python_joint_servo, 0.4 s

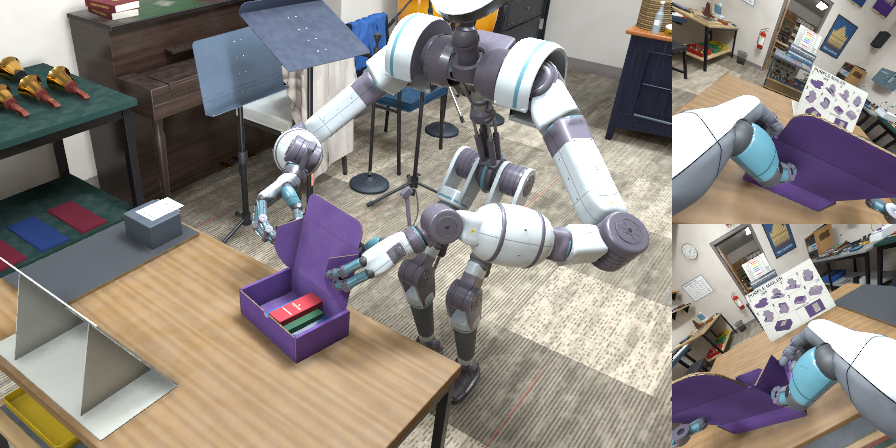R joints 56 38 -36 119 21 -58 102, 766 -68 972, 37 75 -55, 89 -46 -3, 41, tips 22 28 153, 30 89 154, 6 88 154. L joints 63 51 -42 112 42 -43 91, 786 135 969, 25 -79 -56, -95 -32 3, 41, tips 21 -26 153, 29 -88 155, 6 -88 154. Torso joints 444. Base. Camera 1724 938 1841, -64 -56 -52, -67 74 2
right.servo_j([0.984, 0.663, -0.633, 2.072, 0.372, -1.012, 1.776])
right.gripper.move(0.041)
right.move_thumb(0.022, 0.028, 0.153)
right.move_index(0.030, 0.089, 0.154)
right.move_middle(0.006, 0.088, 0.154)
left.servo_j([1.101, 0.883, -0.735, 1.957, 0.726, -0.746, 1.592])
left.gripper.move(0.041)
left.move_thumb(0.021, -0.026, 0.153)
left.move_index(0.029, -0.088, 0.155)
left.move_middle(0.006, -0.088, 0.154)
torso.move(0.444)
base.move(0.000, 0.000, 0.000)

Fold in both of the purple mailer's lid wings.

right.servo_j([1.001, 0.612, -0.665, 2.067, 0.274, -1.043, 1.753])
right.gripper.move(0.038)
right.move_thumb(0.023, 0.030, 0.153)
right.move_index(0.030, 0.087, 0.155)
right.move_middle(0.006, 0.089, 0.154)
left.servo_j([1.171, 0.948, -0.807, 1.878, 0.926, -0.600, 1.342])
left.gripper.move(0.039)
left.move_thumb(0.021, -0.028, 0.153)
left.move_index(0.029, -0.087, 0.155)
left.move_middle(0.006, -0.088, 0.155)
